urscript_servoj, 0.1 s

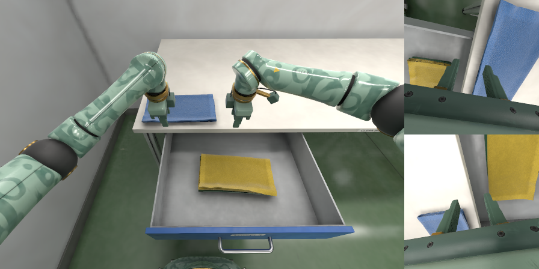R joints 89 26 -90 84 -136 96 121, 573 -118 884, 17 1 -99, -99 0 -17, 44. L joints 63 18 -49 85 90 -129 2, 576 128 887, 18 -1 -98, 98 0 18, 44. Torso joints 293. Base. Head 0 52. Camera 160 0 1321, 62 0 -79, 0 -100 0
servoj([1.5514, 0.4472, -1.5673, 1.4728, -2.3726, 1.6673, 2.1141]) # right
rq_move(153) # right
servoj([1.1006, 0.3124, -0.8523, 1.4881, 1.5662, -2.2524, 0.0269]) # left
rq_move(154) # left
set_torso([0.293])
set_base([0.000, 0.000, 0.0000])
set_head([-0.0007, 0.9076])

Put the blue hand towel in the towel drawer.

servoj([1.5498, 0.4548, -1.5656, 1.4778, -2.3714, 1.6645, 2.1128]) # right
servoj([1.1034, 0.3074, -0.8563, 1.4867, 1.5670, -2.2564, 0.0336]) # left
set_base([0.001, 0.045, 0.0002])
set_head([-0.0027, 0.9076])
